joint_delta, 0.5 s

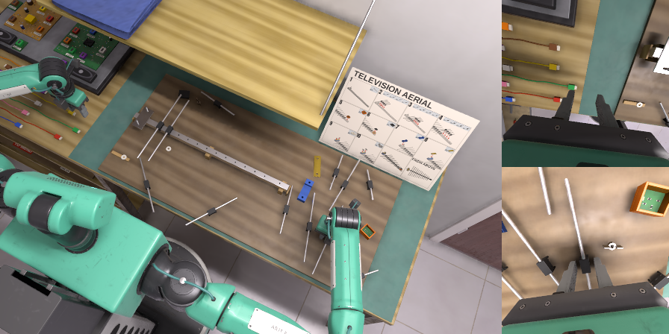R joints 87 91 -97 112 -94 81 21, 429 -540 31, -1 0 -100, -1 -100 0, 32. L joints 88 82 -84 130 -88 93 -132, 412 382 122, 1 0 -100, 1 -100 0, 40. Torso joints 567. Base. Camera 8 -413 1343, 37 15 -92, 45 -89 4

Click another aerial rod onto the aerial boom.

R504501506502504509500468 B500500500
